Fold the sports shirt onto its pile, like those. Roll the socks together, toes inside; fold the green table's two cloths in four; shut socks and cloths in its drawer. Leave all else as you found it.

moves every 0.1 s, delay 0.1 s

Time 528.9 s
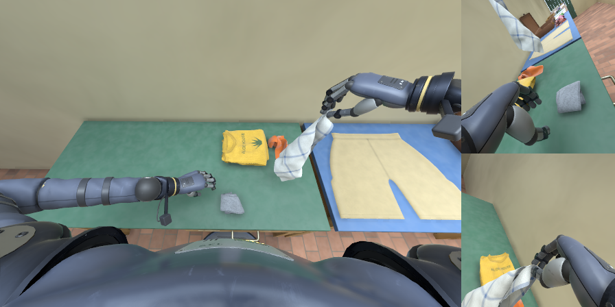C558 R564568324474593527436462567000t516542623i521557625m504556624r488552622l472554609e640544234 L476649300523597511412525461045t515483624i521423625m504423626r487423622l472421609e372575269 E503558

hold
hold
hold
hold
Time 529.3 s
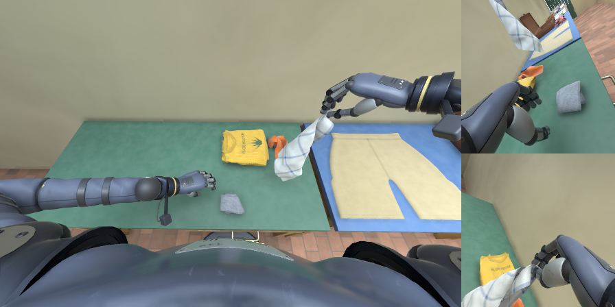C558 R564568324474593527436462567000t516542623i521557625m504556624r488552622l472554609e640544234 L476649300523597511412525461045t515483624i521423625m504423626r487423622l472421609e372575269 E503558

hold
hold
hold
hold
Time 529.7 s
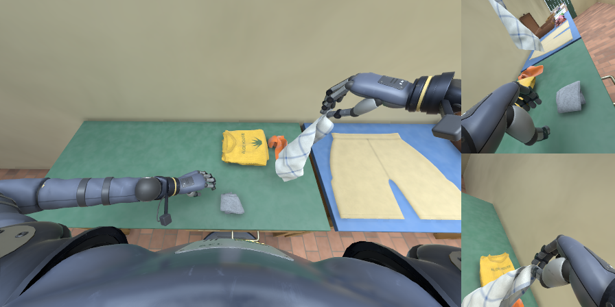C558 R564568324474593527436462567000t516542623i521557625m504556624r488552622l472554609e640544234 L476649300523597511412525461045t515483624i521423625m504423626r487423622l472421609e372575269 E503558

hold
hold
hold
hold
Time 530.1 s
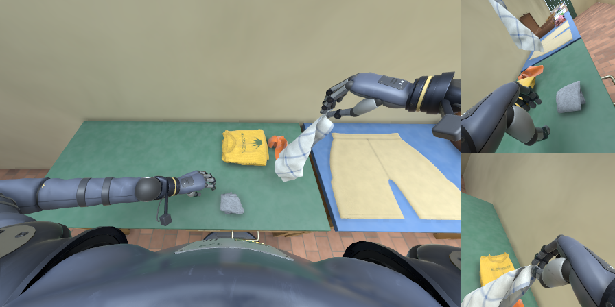C558 R564568324474593527436462567000t516542623i521557625m504556624r488552622l472554609e640544234 L476649300523597511412525461045t515483624i521423625m504423626r487423622l472421609e372575269 E503558

hold
hold
hold
hold
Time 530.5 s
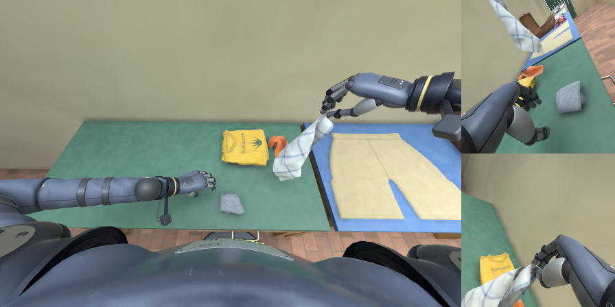C558 R564568324474593527436462567000t516542623i521557625m504556624r488552622l472554609e640544234 L476649300523597511412525461045t515483624i521423625m504423626r487423622l472421609e372575269 E503558

hold
hold
B500500505
B500500516
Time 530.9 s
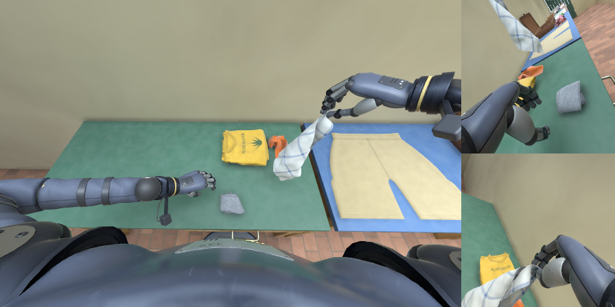C558 R564568324474593527436462567000t516542623i521557625m504556624r488552622l472554609e640544233 L476649300523597511412525461045t515483624i521423625m504423626r487423622l472421609e372575269 E503558

B500500530
R499500501 B500500542
R498500501 L498500500 B500500553
B500500563
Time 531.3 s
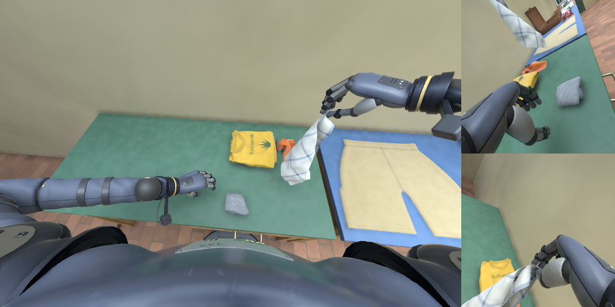C558 R564568325474593527436462567000t516542623i521557625m504556624r488552622l472554609e640544231 L476649300523597511412525461045t515483624i521423625m504423626r487423622l472421609e373575272 E503558

R498499500500499499500 B500500570
R499499500 B500500574
R499499500500500500500 B500500577
B500500577
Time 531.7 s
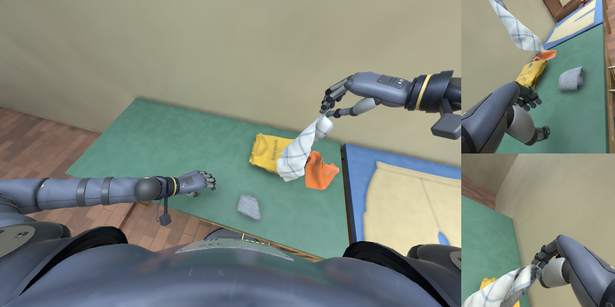C558 R563568325474593527435463566000t516542623i521557625m504556624r488552622l472554609e640545231 L475649300523597511412525461045t515483624i521423625m504423626r487423622l472421609e374574273 E503558

B500500574
B500500569
B500500563
R501500500 B500500554
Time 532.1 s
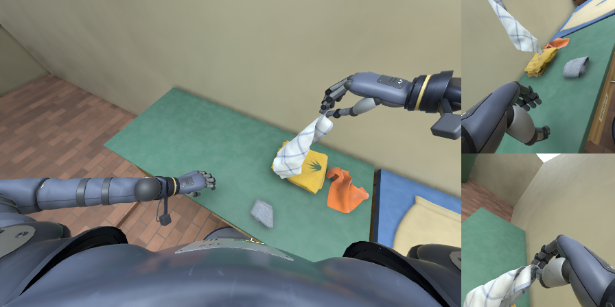C558 R563568325474593527435463567000t516542623i521557625m504556624r488552622l472554609e641545231 L476649300523597511412526461045t515483624i521423625m504423626r487423622l472421609e374574272 E503558

B500500542
R501500499 B500500530
B500500517
R502500499 L501500500
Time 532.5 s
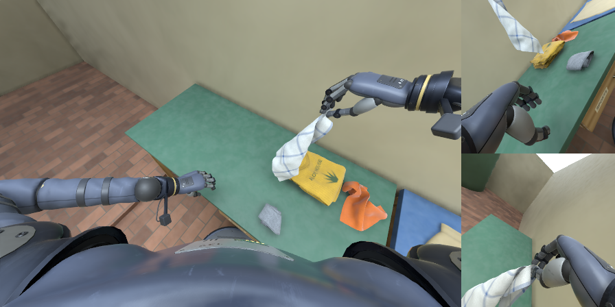C558 R564568325474593527435463567000t516542623i521557625m504556624r488552622l472554609e640545233 L476649300523597511412526461045t515483624i521423625m504423626r487423622l472421609e373574270 E503558

hold
L501500500
hold
hold
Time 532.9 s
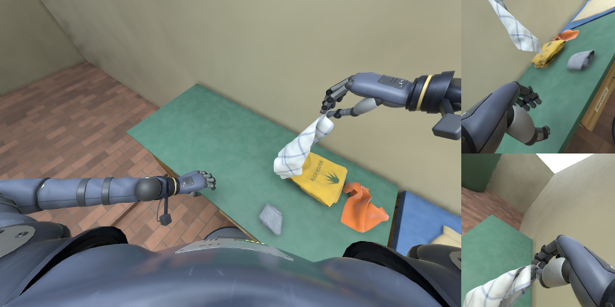C558 R564568325474593527436463567000t516542623i521557625m504556624r488552622l472554609e640545234 L476649300523597511412525461045t515483624i521423625m504423626r487423622l472421609e372575269 E503558

hold
R495500503499507500500 L501495503498495498500
R490500506498514500500 L503490507496490496500
R488500508497517500500 L503488509495488494500
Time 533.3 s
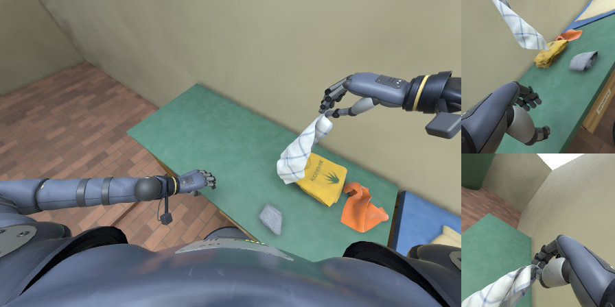C558 R563568326476593527440464571000t516542623i521557625m504556624r488552622l472554609e640546235 L476648301524596510414526456045t515483624i521423625m504423626r487423622l472421609e372575269 E503558

R489500509497517500500 L502488509495487494500
R488499509498517501500 L502488509495487495500
R488499508498517501500 L503488508496488495500t500499500i500501500m500501500r500501500
R489499508498517500500 L504488508496488494500
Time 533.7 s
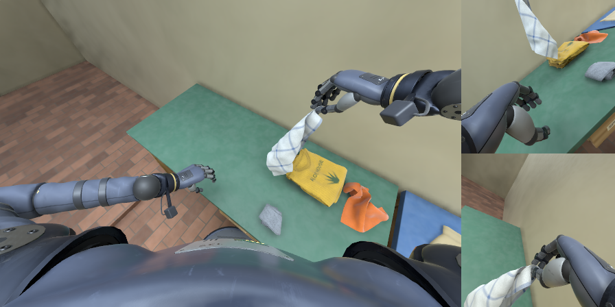C558 R558568329482594529460466585000t516542623i521557625m504556624r488552622l472554609e639556248 L477643304530595508426529439045t515483624i521423625m504423626r487423622l472421609e372577265 E503558

R489500509498517500500 L503488508495488494500
R488500509498517500500 L503488508495488495500
R487500509497517500500 L503488508495487495500l500501500
R488500508497517500500 L503488508496487495500
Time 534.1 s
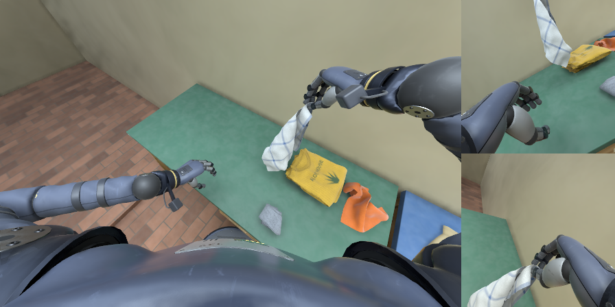C558 R553568333489595530483469593000t516542623i521557625m504556624r488552622l472554609e632565266 L479637308537593508441530425043t515482624i521424625m504424625r487424622l472421609e372579263 E503558

R489500508497517500500 L503488508496488494500
R489500508498517500500 L504488508495488494500
R488499509498517500500e473492537 L503488508495488495500
R488500509497517500500e476484533 L503488508496488495500
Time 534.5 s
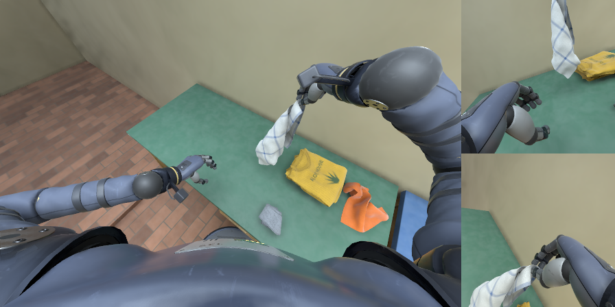C558 R549568336495596528507472596000t516542623i521557625m504556624r488552622l472554609e621567285 L481632311543590508458528413043t515482624i521424625m504424625r487424622l472422609e373582262 E503558

R488500509497517500500e478478529 L503488508496488495500
R488499508497517500500e478471526 L504488508495488495500
R488499508498517500500e482457521 L504488507495488494500t500499500m500501500r500501500
R489500509498516500500e485448515 L503488508495487495500i500501500e507509506
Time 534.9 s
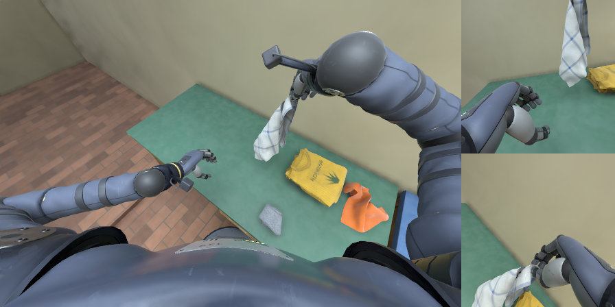C558 R544567340502597524531476592000t516542623i521557625m504556624r488552622l472554609e611558297 L482627315548587510477524406043t515482624i521424625m504424625r487424622l472422609e375586263 E503558

R489499509497517501500e483447512 L503488507495487495500e508508507
R489499508497517501500e478452511 L504488508496488495500
R489500508497517500500e475458510 L504489508496488495500l500501500
R489499509498517500500e473464509 L503488508495488495500
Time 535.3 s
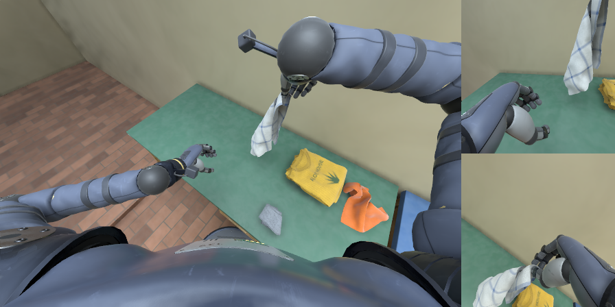C558 R539568344507598520554480582000t516542623i521557625m504556624r488552622l472554609e603537303 L484622319553584514496519402042t515481624i521425625m504425625r487424622l472422609e379590265 E503558

R489499510498517501500e472470508 L503488508495488494500
R489499509497517501500e471474507 L504488507495488494500
R489499509497516501500e470477506 L504488507495487495500t500499500m500501500
R489499509498516500500e470480505 L504488508496487495500
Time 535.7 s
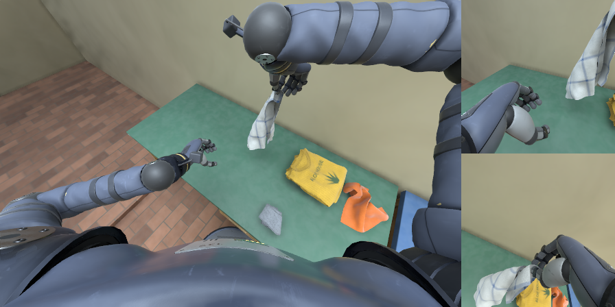C558 R535568348510599514573483566000t516542623i521557625m504556624r488552622l472554609e591524307 L485617322557580518516511402041t515481624i521425625m504425625r487424622l472423609e384596268 E503558

R489500509498517500500e470482504 L504488509496488495500
R489499509498517501500e470485503 L504488508495488495500
R489499508498515501500e472487502 L503489507495489495500
R494500505499509500500e482492501 L503493504497493497500
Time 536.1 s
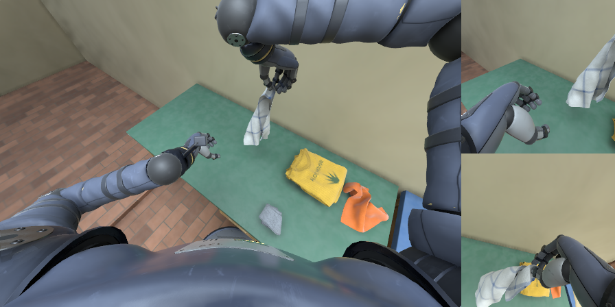C558 R530567351512599508587486547000t516542623i521557625m504556624r488552622l472554609e578515308 L487611326559577523534502406040t515481624i521425625m504426625r487424622l472423609e392601273 E503558

Re493498501
hold
hold
hold
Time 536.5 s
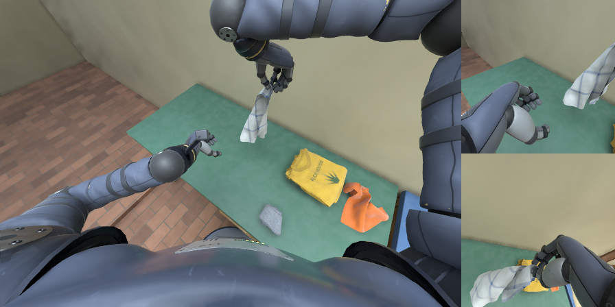C558 R529567352513599507589485542000t516542623i521557625m504556624r488552622l472554609e574514309 L488610326559577524538500407040t515481624i521425625m504426625r487424622l472423609e395603275 E503558

R499500500 L499500500
hold
hold
hold
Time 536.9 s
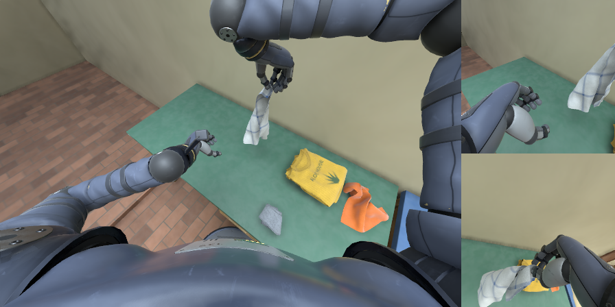C558 R529567352513599507589486543000t516542623i521557625m504556624r488552622l472554609e574514309 L487610326559577524538500407040t515481624i521425625m504426625r487424622l472423609e395603275 E503558

R501500500500501500500
R500500500
hold
hold
